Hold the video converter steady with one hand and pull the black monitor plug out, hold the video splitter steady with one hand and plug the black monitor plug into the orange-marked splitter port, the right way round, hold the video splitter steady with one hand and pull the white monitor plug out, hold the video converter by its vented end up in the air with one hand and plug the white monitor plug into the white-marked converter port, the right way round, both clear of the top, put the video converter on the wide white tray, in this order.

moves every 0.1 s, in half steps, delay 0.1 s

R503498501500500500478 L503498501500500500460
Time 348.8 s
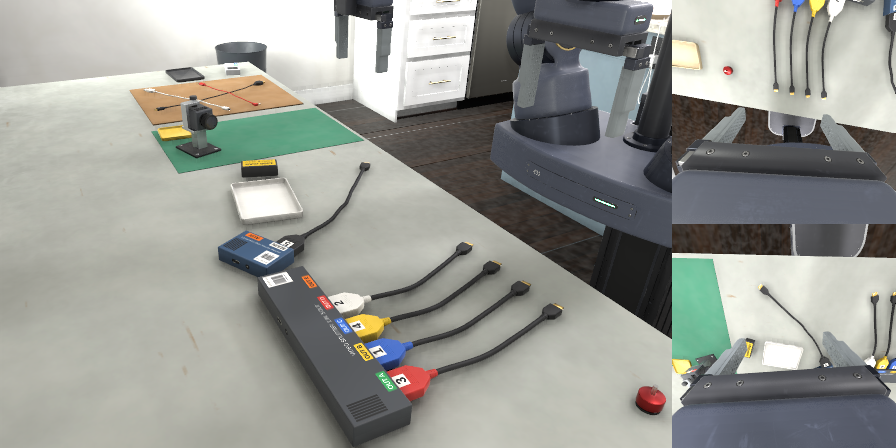C530 R513564503500600500555500416110e574477543 L568555405500600500445500584110e643476412

R497504493500504500500 L497504503499500503460
R490510480500510500500 L489514509500502504460
R476524463500518500500 L474532520497506508500
R462536445500528500500 L459546530496508510500
R454546431500536500500 L449556539495510513460
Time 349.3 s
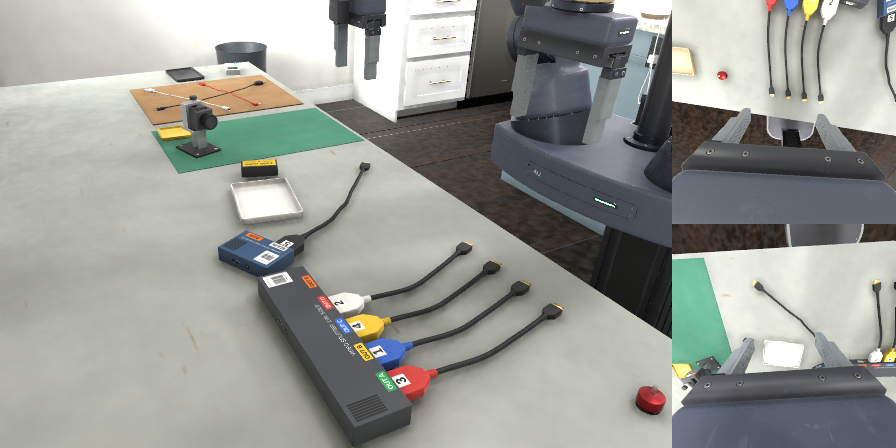C530 R509568498500600500547500412088e569478541 L564560408496600499447499585087e641476412

R451550425500538500500 L445560540493512514469
R451550425499538503500 L445560540494512516500
R449550424499540503500 L444560543494510516500
R449548424500540500500 L445560540494510516500
R448550422500538500500 L445562540494512516500
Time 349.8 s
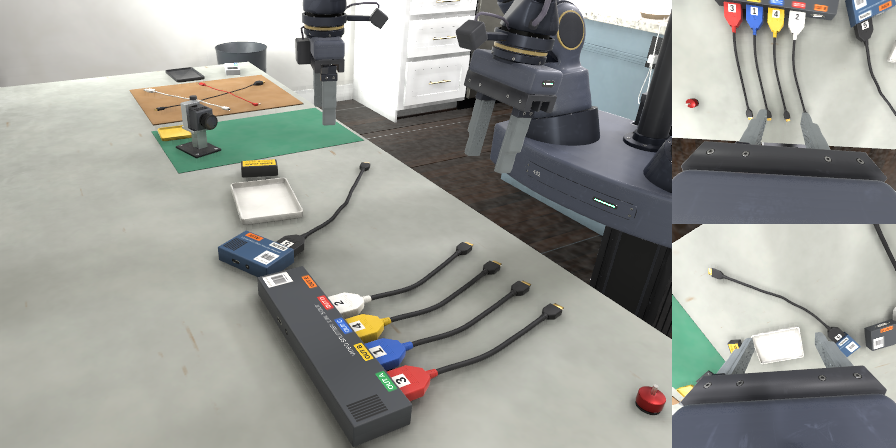C530 R495581478501600500513500401088e551486525 L549576419484599494456499590049e628479415

R450550421499538503500 L445560540494512516500
R450548423499540503500 L444560543494510516500
R450550423498540501500 L442560544494510518500
R448550422498538501500 L443560541494512516500
R448550422501538502500 L443560541494512516500
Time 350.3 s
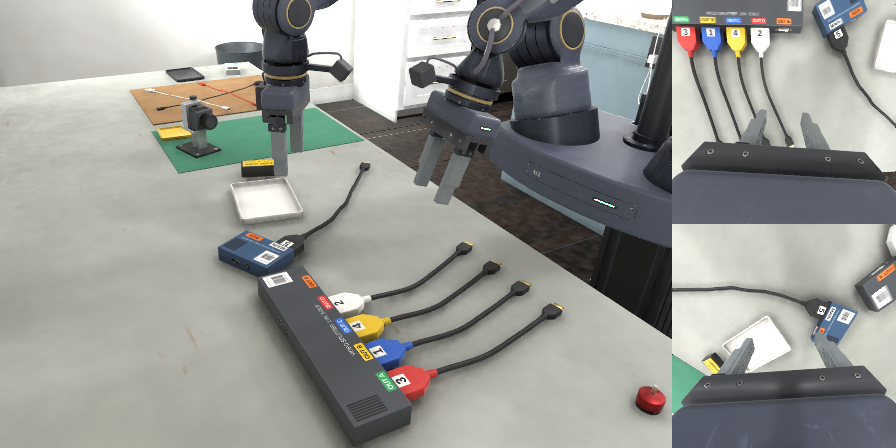C530 R482595458501600500478500403088e538501505 L534592429470595491465498594049e611485422

R449548424501540502500 L445560540494510516500
R451548425498538501500 L447558540495510515500
R454544432498534501500 L451552538495510515500
R466532451499526503500 L464538528496508510500
R481520469499516503500 L479522517497506508500
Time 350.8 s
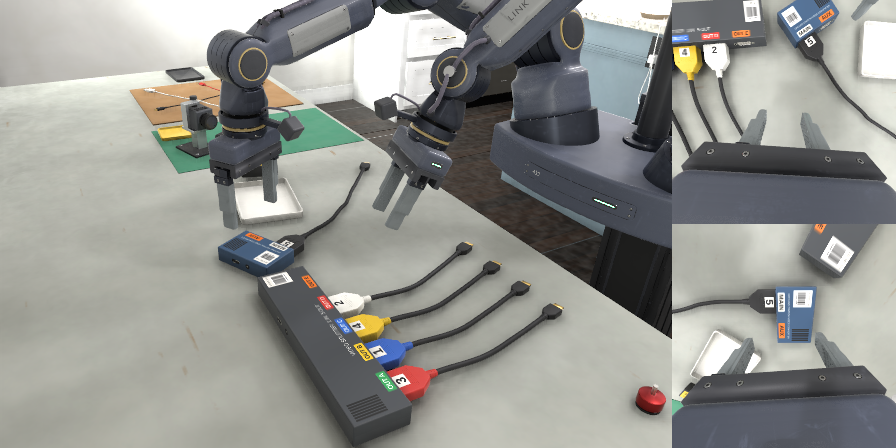C530 R469607439501600500447501415088e530527486 L519608439458590489475500597049e596494436

R492506486499508503500 L492508506
R500500496500502500500
hold
hold
hold
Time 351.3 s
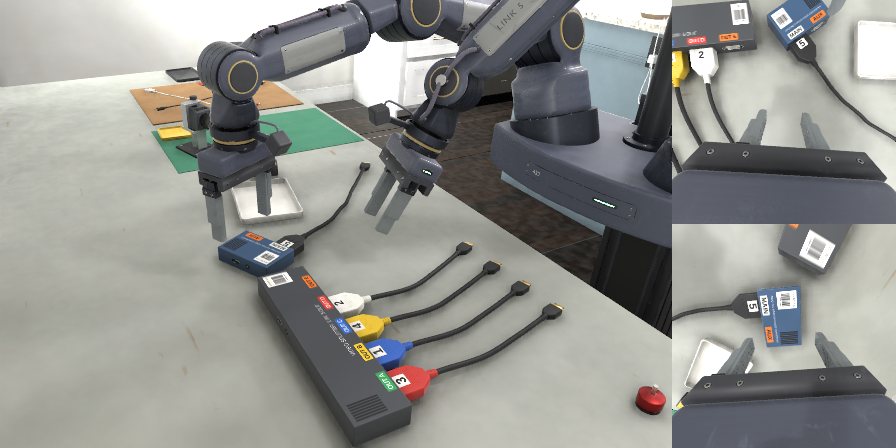C530 R467609436501600500443500418088e529537481 L517610441456589489476500597049e593497440

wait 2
R505496502 L504496498
hold
L504498500
R504498500
hold
R504500500
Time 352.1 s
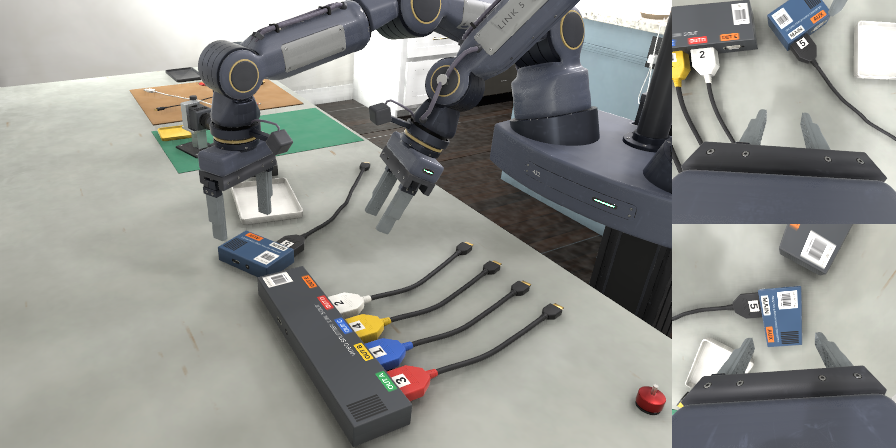C530 R467609436501600500443500418088e529536482 L518610441456589489476500597049e594497440

R504510500
R503524501
R503542503
R503552503501502502500 L502498499
R504548500
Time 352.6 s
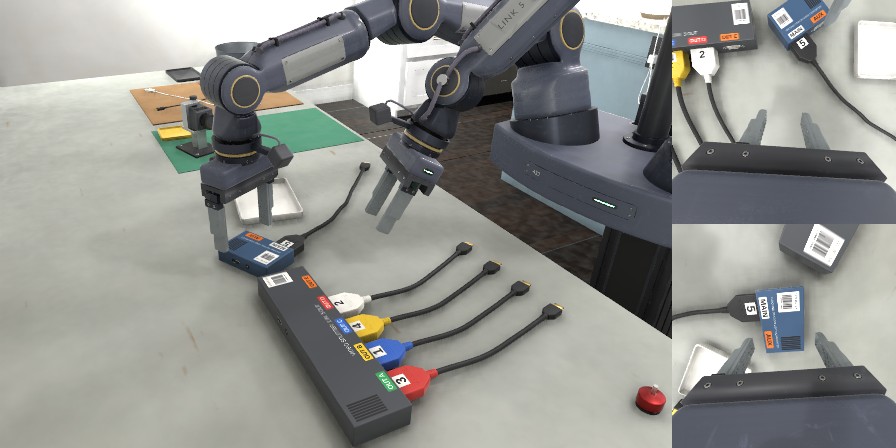C530 R467616436501600500443500418088e529538482 L518610441456589489476500597049e594497440

R502536499
R503520501
hold
R503498501
hold
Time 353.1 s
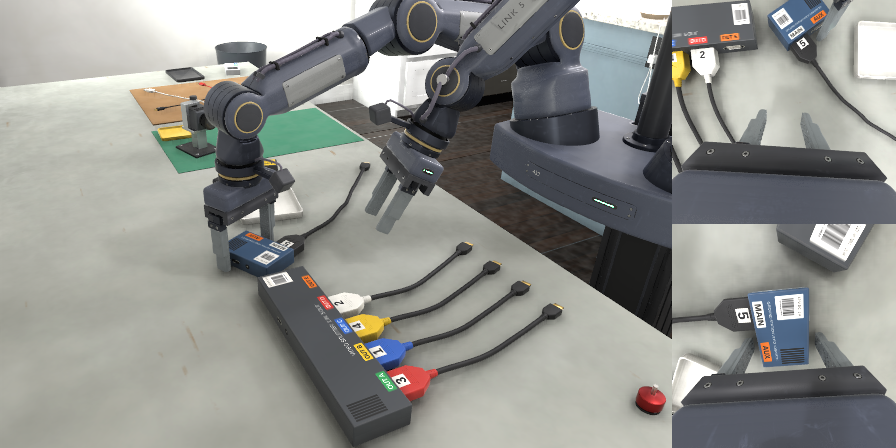C530 R467622436500600500442500418088e528542481 L518610441456589489476500597049e594497440

R503498501500500500460
R503498501500500500460
R503498501498500501460
hold
R503498501500500500471
R504498500
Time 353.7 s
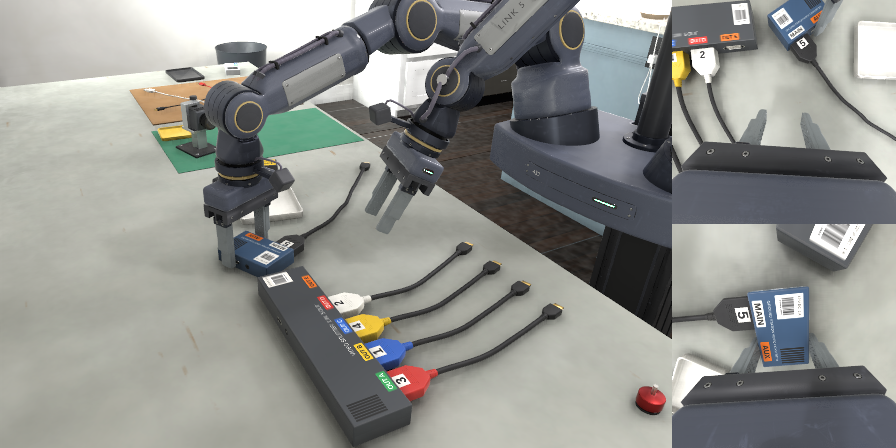C530 R467623436500600500442500418065e528542481 L518610441456589489476500597049e594497440

R504496500
R510492502500504500500
R515486505500512500500
R525480509500522500500
R534480514500530500500
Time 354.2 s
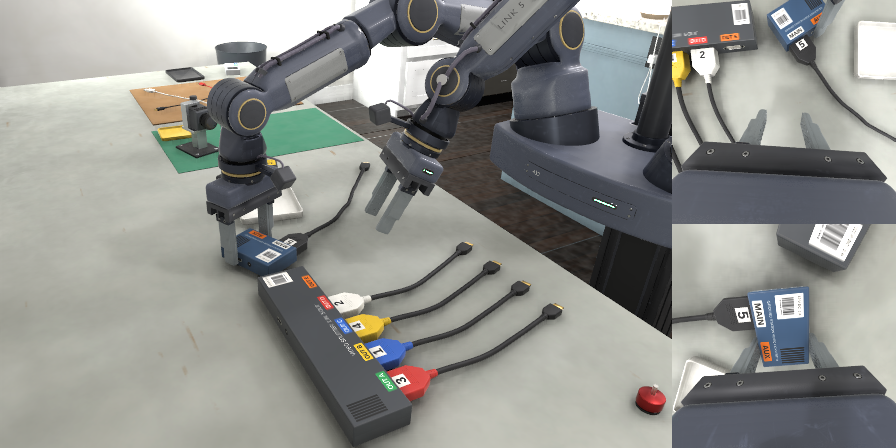C530 R469621437500600500438500422065e529539482 L518610441456589489476500597049e594497440

R542484517500536500500
R542490517500538500500
R542494517500540500500
R542496517499538498500 L500500500499500503500
R540500518499538498500 L490506498497500508500
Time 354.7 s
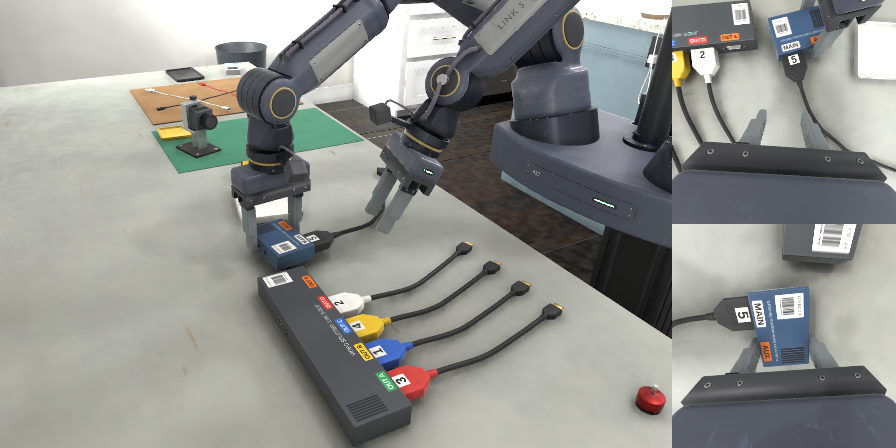C530 R478619441499600500415499447065e532523484 L518610440456589489476500597049e594497440

R539502516500536500500e511472506 L481512495495500515500
R535508516500532500500 L466518492495500524500
R531512513500528500500 L459520491493500531500
R521512509500520500500 L464516491495500528500
R514508503500510500500 L474506494496500521500
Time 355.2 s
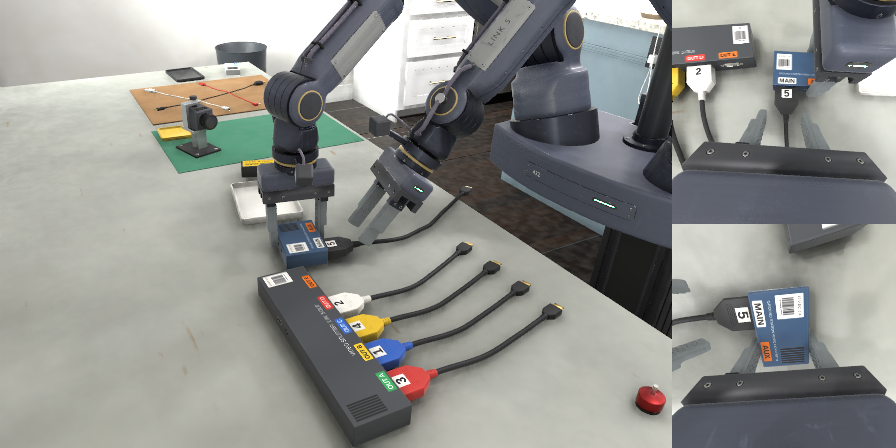C530 R487622445499600499403499474065e536515485 L509614439439578485476500597049e590506463

R507502501499504498500 L487502495496500512500
hold
R503498501 L502498499
hold
hold
L500504500
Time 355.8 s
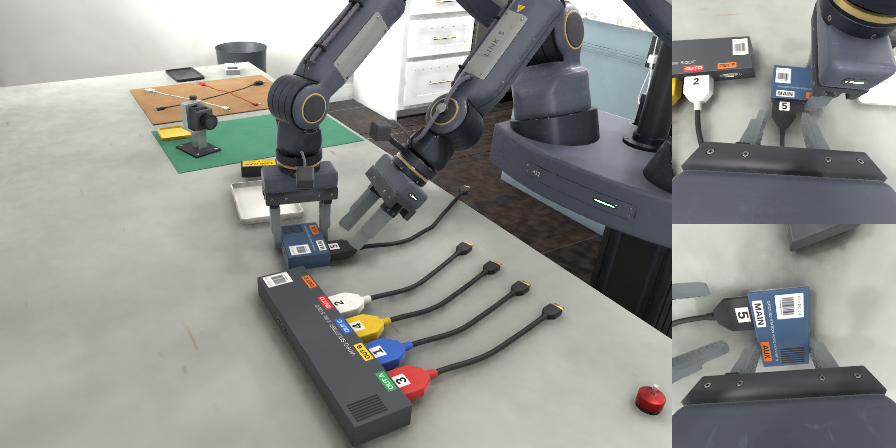C530 R488622446500600499403500476065e536515485 L507615438435574484476500597049e590511470

L495510498500498500500
L488516496
L485518495
L484520494
L485518495
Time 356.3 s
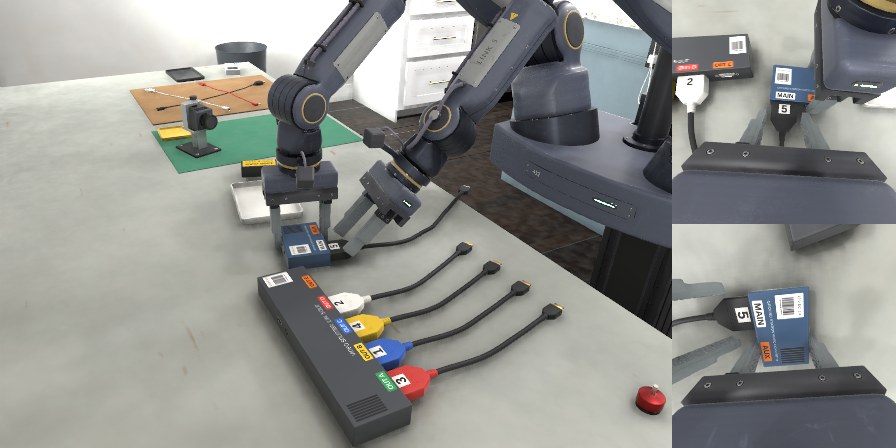C530 R488622446500600499403500476065e536515485 L504618437435574483475500597049e587515469

L490512498
L497504497
L499502498
hold
hold
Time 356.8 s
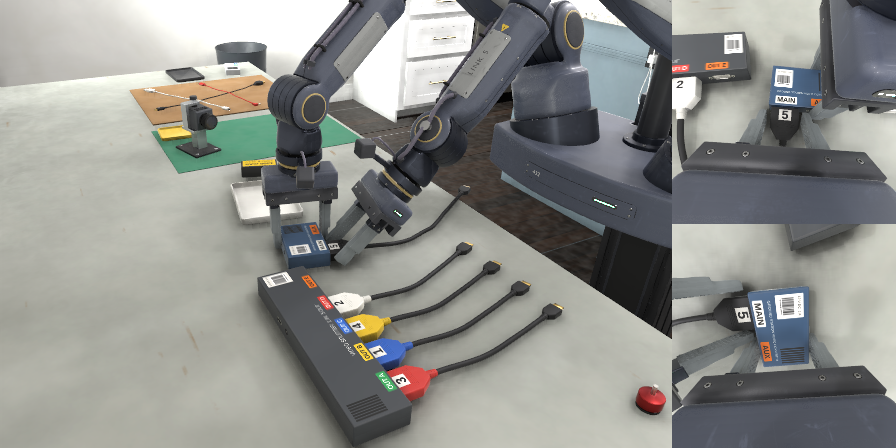C530 R488622446500600499403500476065e536515485 L502621437435574483475500597049e585517468

L503496501500500500476
hold
hold
hold
hold
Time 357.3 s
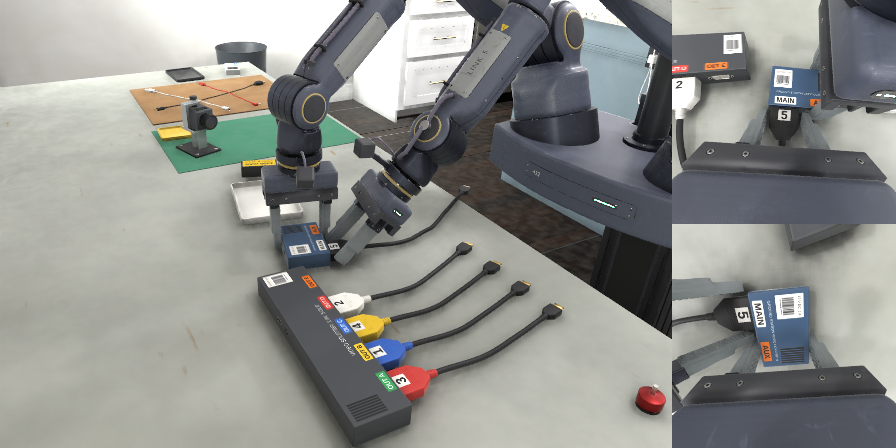C530 R488622446500600499403500476065e536515485 L502621437435574483475500597040e585517468

hold
hold
L507500501499498498500
L513498501499496498500
L521498504500494496500
L526500504502494495500
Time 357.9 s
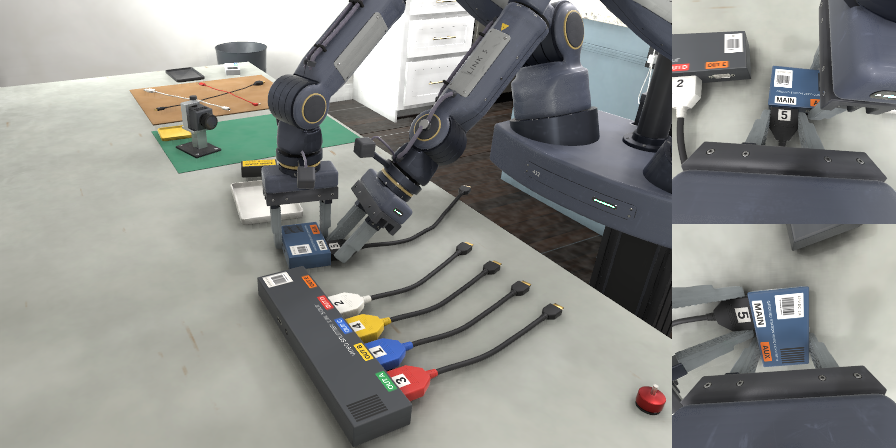C530 R489622446501600499403501475065e536515486 L502621437436575482474501596039e586516469

L528500505501492493500
L531500507501492493500
L526500506
L512496504501498497500
L504498500
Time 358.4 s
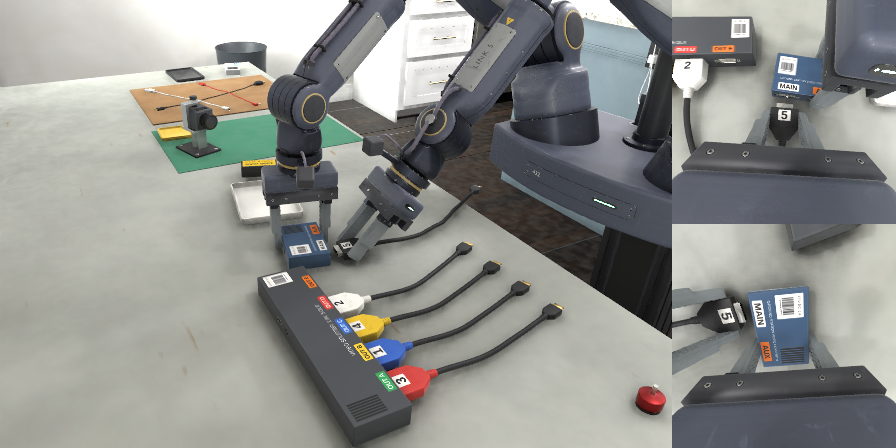C530 R488622446500600499403500476065e536515486 L507621438440577479469501595039e588514470

hold
hold
R502498499501500502512
hold
R504498498500500500500
